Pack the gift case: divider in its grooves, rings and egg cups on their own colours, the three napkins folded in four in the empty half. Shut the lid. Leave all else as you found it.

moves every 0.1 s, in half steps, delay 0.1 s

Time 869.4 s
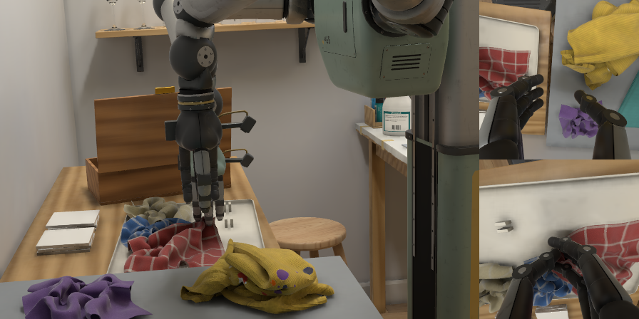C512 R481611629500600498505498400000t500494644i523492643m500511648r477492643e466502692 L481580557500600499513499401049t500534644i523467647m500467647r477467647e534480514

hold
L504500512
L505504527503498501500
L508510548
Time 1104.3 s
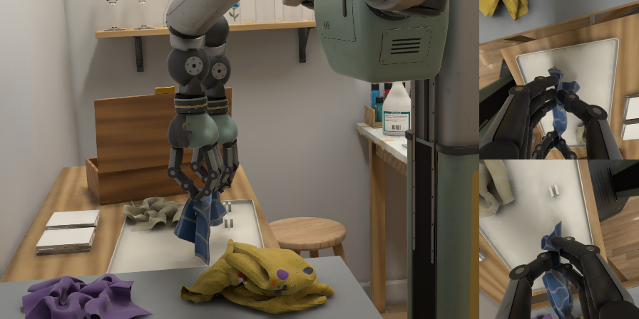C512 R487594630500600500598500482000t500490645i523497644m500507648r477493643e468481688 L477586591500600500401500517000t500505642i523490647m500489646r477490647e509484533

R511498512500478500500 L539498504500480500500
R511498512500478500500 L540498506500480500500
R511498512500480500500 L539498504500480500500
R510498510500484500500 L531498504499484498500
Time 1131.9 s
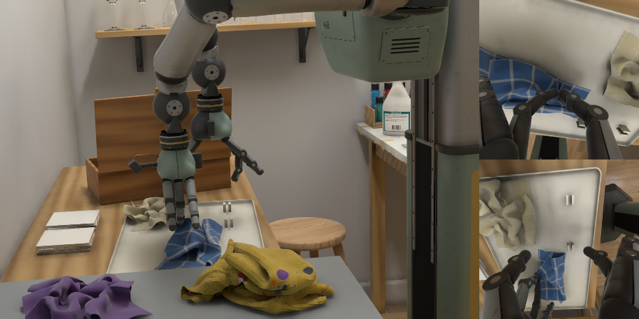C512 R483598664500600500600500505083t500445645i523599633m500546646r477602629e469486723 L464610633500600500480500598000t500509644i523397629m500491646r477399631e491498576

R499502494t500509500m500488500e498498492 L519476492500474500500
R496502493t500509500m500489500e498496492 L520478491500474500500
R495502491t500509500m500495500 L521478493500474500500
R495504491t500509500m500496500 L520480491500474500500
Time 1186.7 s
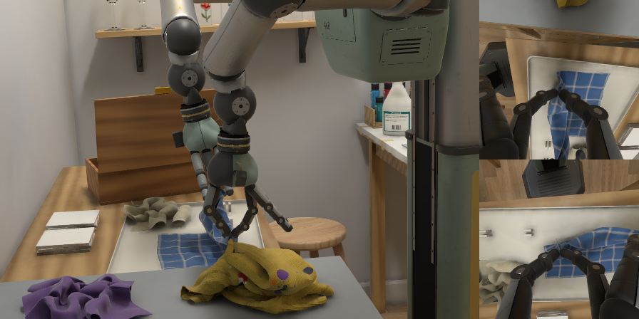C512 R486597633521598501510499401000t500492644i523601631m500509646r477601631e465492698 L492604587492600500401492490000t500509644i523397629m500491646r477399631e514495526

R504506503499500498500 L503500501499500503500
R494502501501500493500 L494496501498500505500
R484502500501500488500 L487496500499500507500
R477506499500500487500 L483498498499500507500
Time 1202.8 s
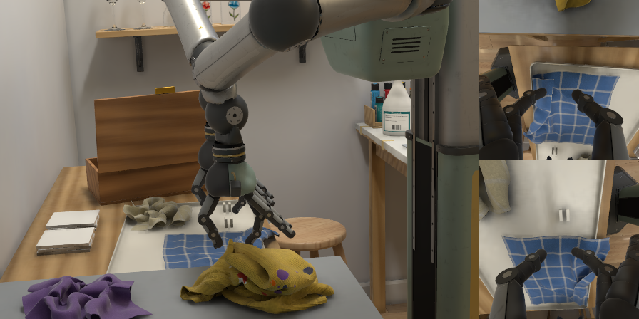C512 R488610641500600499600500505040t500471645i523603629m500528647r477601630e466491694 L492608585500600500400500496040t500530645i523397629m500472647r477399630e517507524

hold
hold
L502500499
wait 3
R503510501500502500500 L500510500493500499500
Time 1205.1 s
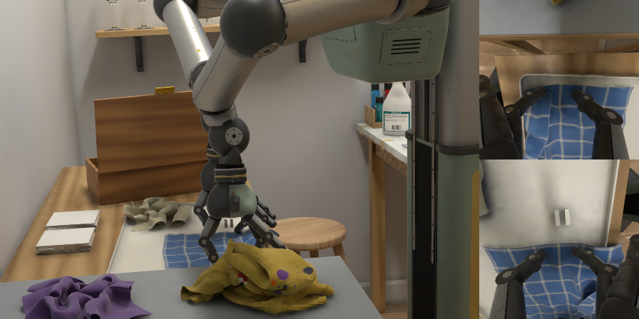C512 R489621640501600500600499501039t500470645i523603629m500528646r477601630e466503693 L492620584499598483400499499040t500530645i523397629m500472647r477399630e507510537

hold
L501500502
L501502502
hold
hold
L501504502
Rm500501501
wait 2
Rt500500499
R501504502
Lm500501501
hold
Rt500500501m500502501
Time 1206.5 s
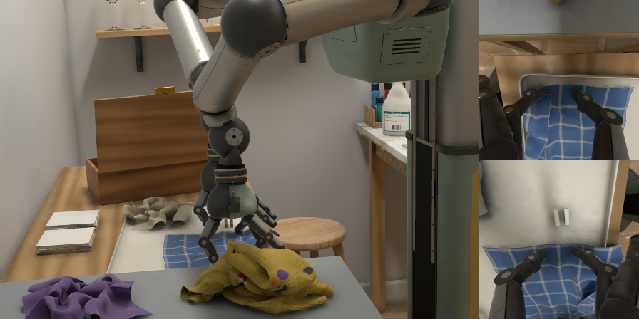C512 R489621640501600500600499501039t500470644i523603629m500527646r477601630e466503694 L492620584499598482400499499040t500530645i523397629m500472647r477399630e507510537

Lt500500499
R501504502
R501506502m500503501
hold
Lt500500501
hold
Rt500499500
hold
L500506500t500491500m500506500
Lt500493501m500504501
Rt500499500
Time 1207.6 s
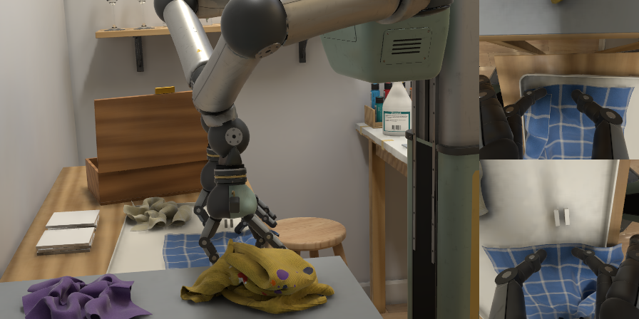C512 R489621640501600500600499501039t500471645i523603629m500528646r477601630e466503694 L492620584499598483400499499037t500527645i523397629m500473647r477399630e507510537

Rm500503501 L503506501t500498502m500501502
Lt500500501m500500501
Lt500501501m500499501
Lt500502501m500497501
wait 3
Rt500505502m500496501
Rt500507501
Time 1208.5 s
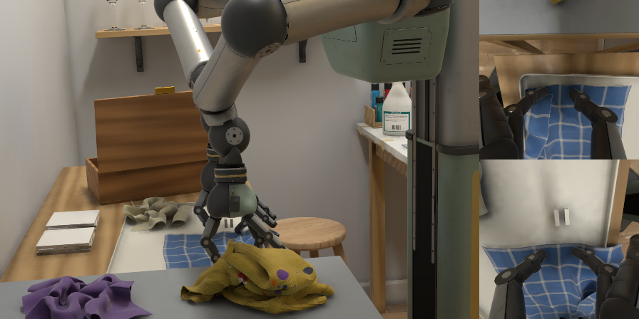C512 R489621640501600500600499501039t500471645i523603629m500528646r477601630e466503694 L492619584498598482400498499033t500525647i523397629m500474648r477399630e507510537

Rt500508501m500496501
R504508503t500510500m500495501
Rt500510499m500495500
Rt500510499m500494500
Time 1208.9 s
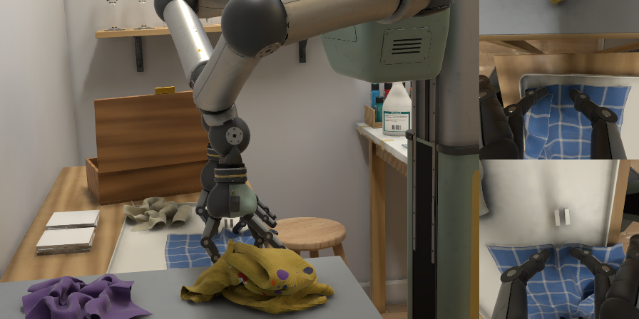C512 R489621640500600499600500501027t500478646i523603629m500523647r477601630e466503694 L492619584498598482400498499033t500525647i523397629m500474648r477399630e507510537

Rt500510499m500494500
Rt500510499m500494500
Rt500509499m500494500
Rm500494500
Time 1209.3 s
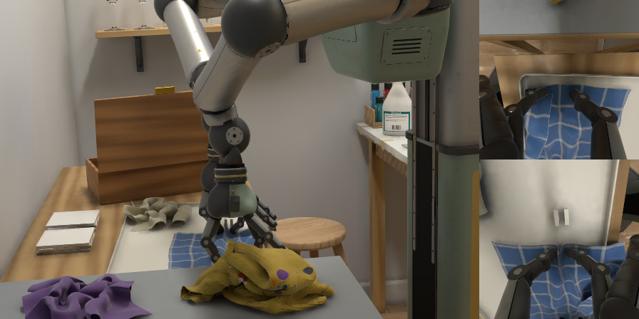C512 R489621640501600500600499501008t500490644i523603629m500516646r477601630e466503694 L492619584498598482400498499033t500525647i523397629m500474648r477399630e507510537

Rm500494499
Rm500494499
Rm500494499
Rm500494499
Rm500494499
Rm500493498
hold
Rt500501499
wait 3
L503506501
hold
Lm500498501
Lm500500501
Lm500501501
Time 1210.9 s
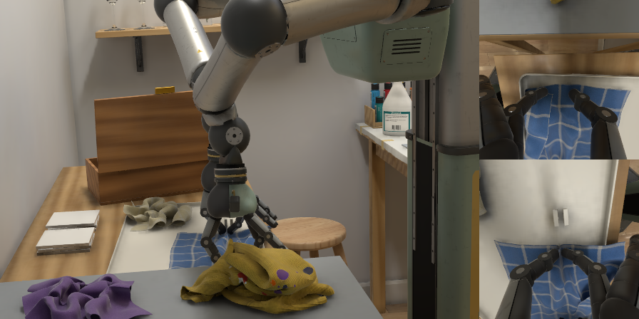C512 R489621640501600500600499501001t500492644i523603629m500511646r477602630e466503694 L492619584498598483400498499033t500525647i523397629m500474648r477399630e507510537

Lt500489499m500508499
L502506499t500487498
Lm500508498
Lt500492498
hold
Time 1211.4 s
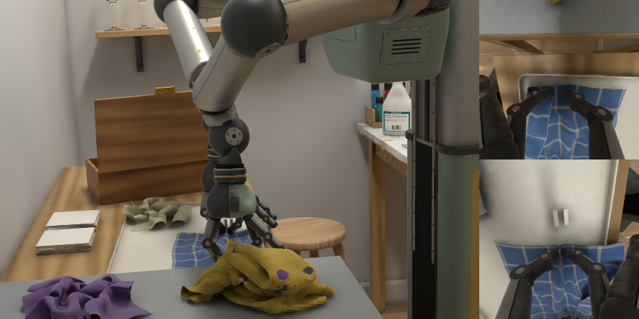C512 R489621640501600500600499501001t500492643i523603629m500511646r477602630e466503694 L492620584498598483400498499016t500516646i523397629m500482647r477399630e507510537

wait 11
Lt500494500m500506500
Lt500489498
Lm500506499
Lm500507499
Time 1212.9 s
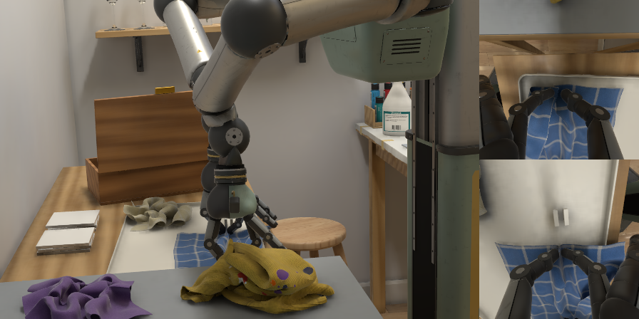C512 R489621640501600500600499501001t500492644i523603629m500511646r477602630e466503694 L492620584498598483400498499006t500510645i523397629m500486646r477399630e507510537

Lt500495498m500507498
hold
hold
hold
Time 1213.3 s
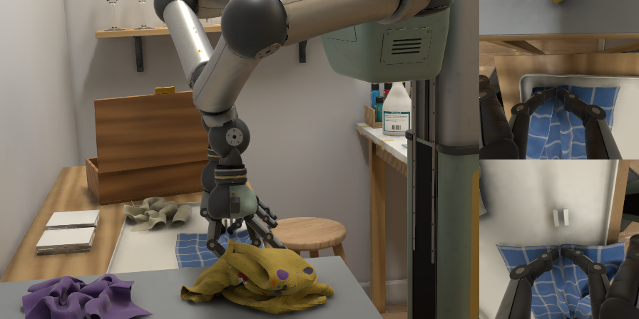C512 R489621640501600500600499501001t500492644i523603629m500510646r477602630e466503694 L492620584499598483400499499000t500506644i523397629m500488646r477399630e507510537

hold
R501498502 L501494502
R501488502 L501486502
R504480503 L503478501
R506474503 L503474501502500499500
R508470502500498500500 L504472503
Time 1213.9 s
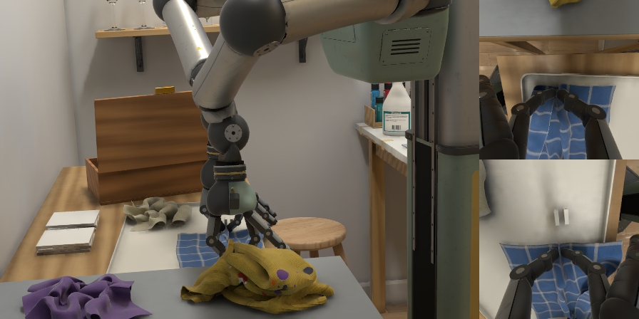C512 R489619640501600500600499501001t500492644i523603629m500510646r477602630e465501694 L492617584499598483400499499000t500506644i523397629m500488646r477399630e507508536

R509466504 L505468504504498500500e501464493
R510466506500498500500 L505464504506498499500e500452496
R510462506500496500500 L506462503506498499500e506462490
R513460507 L509462504505498497500e509474486
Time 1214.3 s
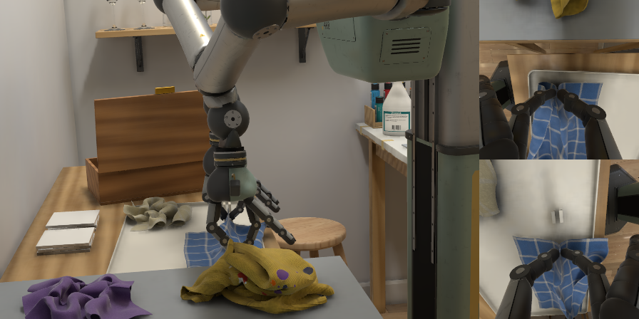C512 R491612641501600500600499503001t500491644i523603629m500510646r477602630e465497695 L493611584500599486400499498000t500506644i523397629m500488646r477398630e507501534

R516460505501498497500 L512458505506498494500
R519460506501498493500 L513458507507498492500
R520458507500498491500 L514458506507498492500
R520458507501500488500 L519458506506498490500e510466490
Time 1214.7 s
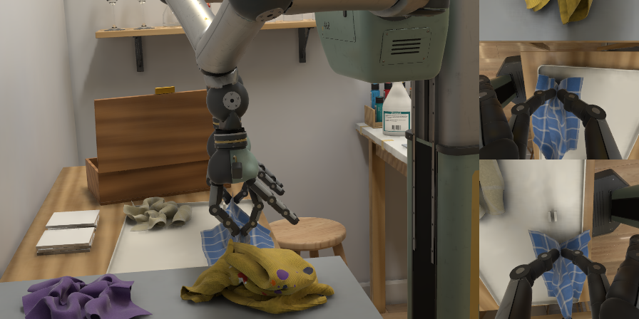C512 R494603642503600500600497505001t500491644i523603629m500510646r477602630e465491698 L495602585503600491400503497000t500506644i523397629m500488646r477398630e510496531

R523458506502500487500 L522458507507498487500e507452496
R524458507502500487500 L522458507508498485500e509460495
R524458507500500487500 L519456506508498485500
R525458509501500486500 L521458505507498487500
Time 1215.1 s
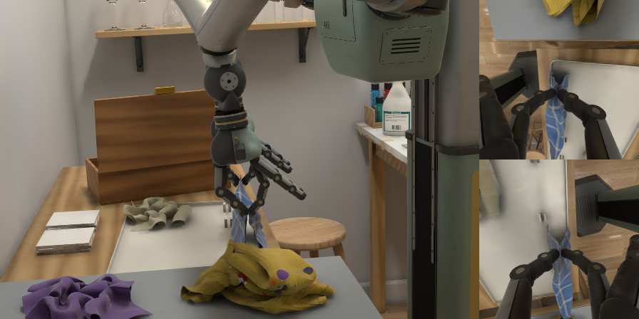C512 R499594643512599501599488505001t500492644i523603629m500510646r477602630e466485701 L499593587512599496401512496000t500506644i523397629m500488646r477398630e512487529

R523460506501500486500 L522460507507498487500
R515476503 L514474504
hold
hold
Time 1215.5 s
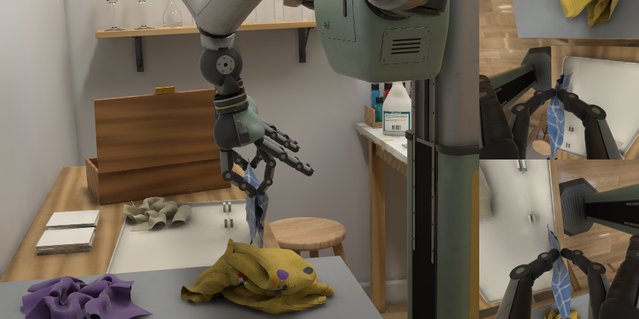C512 R503587644521598501598479505001t500492644i523603629m500510646r477602630e467482706 L503585588520598501402520495000t500506644i523397629m500488646r477398630e515484526

hold
hold
hold
hold
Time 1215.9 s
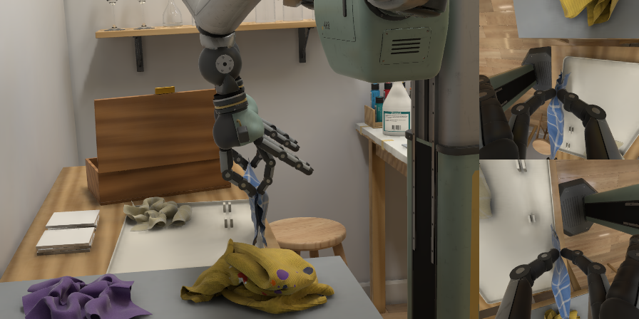C512 R503587644521598501598479505001t500492644i523603629m500510646r477602630e467482706 L503585588520598501402521495000t500506644i523397629m500488646r477398630e515484527

hold
hold
hold
hold
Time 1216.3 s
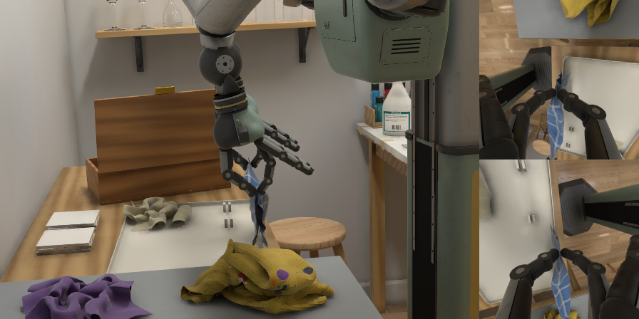C512 R503587644521598501598479505001t500492644i523603629m500510646r477602630e467482706 L503585588520598501402520495000t500506644i523397629m500488646r477398630e515484527

hold
hold
hold
R519500501500500491500e499502503 L520500503501500493500
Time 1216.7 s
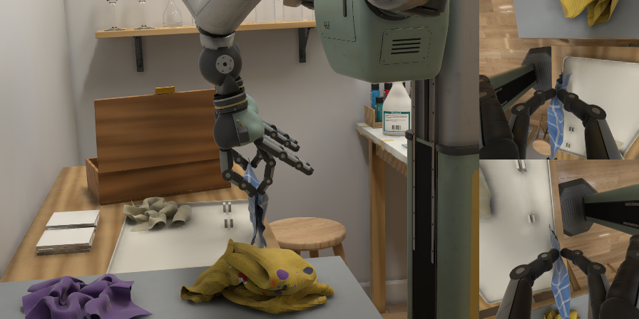C512 R503587644521598501598479505001t500492644i523603629m500510646r477602630e467482706 L503585588520598501402520495000t500506644i523397629m500488646r477398630e515484527

R536502503500500484500 L536502503500500484500e493494508
R543502504499500482500 L542502502501500481500e493484513
R545502503499500482500 L543502504501500481500e492492511
R543502504501500481500 L543502504501500481500
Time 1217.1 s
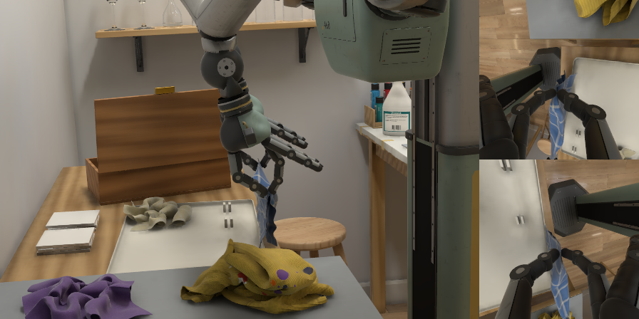C512 R509587645530595501595470505001t500492644i523603629m500510646r477602630e466484706 L509586588529596501405529496000t500506644i523397629m500488646r477398630e514482528

R540504503501500481500 L540504503501500481500
R537508501500500484500 L538506502500500484500
R535512502501500486500 L533510503500500487500
R529520503501500488500 L530518502501500488500
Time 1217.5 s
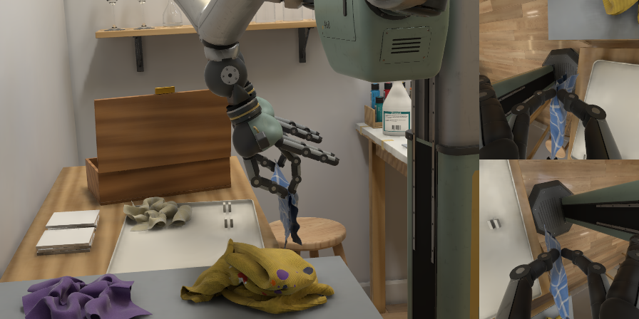C512 R518588645542591502591458504001t500492644i523603629m500510646r477602630e466489707 L517587588542591502409542496000t500506644i523397629m500488646r477398630e513484529

R522526502500500491500 L522524502500500491500
R514528501 L516528500501500493500
R510530502500500496500 L510530502
R505532502 L504532500
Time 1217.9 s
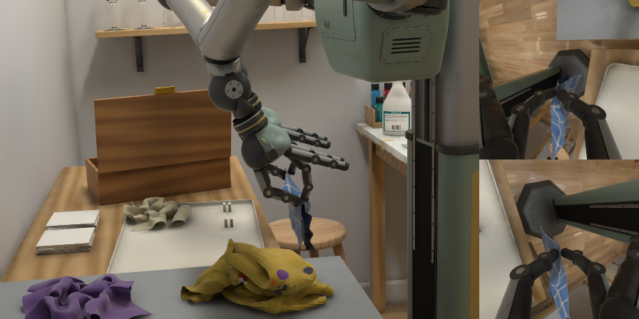C512 R523593645548588502588452504001t500492644i523603629m500510646r477602630e465495706 L522592589549587502413549496000t500505644i523397629m500488646r477398630e512489529

R496528502 L498528501499500498500
R487522500 L488522499
R477516499 L478516501501500502500
R470512500 L470512500
